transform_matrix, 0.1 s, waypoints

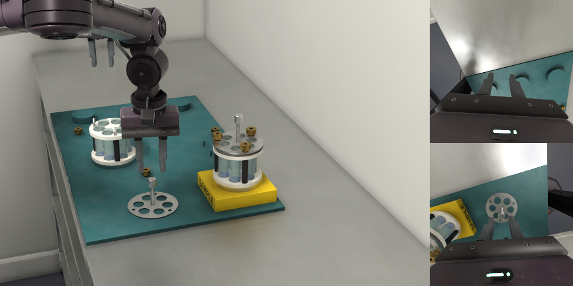R 440 -239 105, -1 0 -100, -98 19 1, 32. L 448 334 131, 0 0 -100, 94 -34 0, 35. Base. Camera 173 -1420 748, 29 85 -44, 95 -32 0
right matrix: -0.186 -0.983 -0.006 0.440 -0.983 0.186 -0.001 -0.239 0.002 0.006 -1.000 0.105; gripper: 0.032
left matrix: 0.344 0.939 0.000 0.448 0.939 -0.344 -0.001 0.334 -0.001 0.001 -1.000 0.131; gripper: 0.035
base: 0.000 0.000 0.000

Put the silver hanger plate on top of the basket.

right matrix: -0.186 -0.982 -0.005 0.440 -0.982 0.186 0.005 -0.239 -0.004 0.006 -1.000 0.072
left matrix: 0.343 0.939 0.002 0.448 0.939 -0.343 0.000 0.335 0.000 0.002 -1.000 0.131
